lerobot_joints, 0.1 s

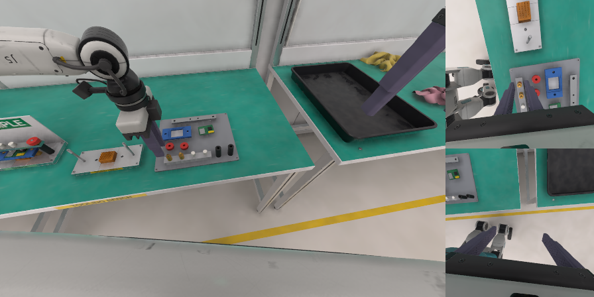R joints 135 61 -100 107 -59 111 -129, 360 -300 285, 0 0 -100, 0 -100 0, 128. L joints 114 50 -112 118 -79 80 -14, 397 212 80, 0 1 -100, 98 22 0, 28. Torso joints 289. Base. Camera 143 4 443, 59 4 -81, 6 -100 0
{"right_j1.pos": 135.0, "right_j2.pos": 60.6, "right_j3.pos": -99.6, "right_j4.pos": 107.2, "right_j5.pos": -59.3, "right_j6.pos": 111.5, "right_j7.pos": -129.4, "right_grip.pos": 100, "left_j1.pos": 113.9, "left_j2.pos": 50.0, "left_j3.pos": -112.4, "left_j4.pos": 117.8, "left_j5.pos": -78.5, "left_j6.pos": 80.2, "left_j7.pos": -13.5, "left_grip.pos": 22, "t1.pos": 289.2, "forward.pos": 0.0, "left.pos": 0.0, "turn_left.pos": 0.0}

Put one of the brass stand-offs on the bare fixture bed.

{"right_j1.pos": 134.9, "right_j2.pos": 60.7, "right_j3.pos": -99.6, "right_j4.pos": 107.3, "right_j5.pos": -59.3, "right_j6.pos": 111.3, "right_j7.pos": -129.3, "right_grip.pos": 100, "left_j1.pos": 111.7, "left_j2.pos": 48.2, "left_j3.pos": -112.7, "left_j4.pos": 117.6, "left_j5.pos": -80.0, "left_j6.pos": 78.0, "left_j7.pos": -11.8, "left_grip.pos": 22, "t1.pos": 290.3, "forward.pos": 0.0, "left.pos": 0.0, "turn_left.pos": 0.0}
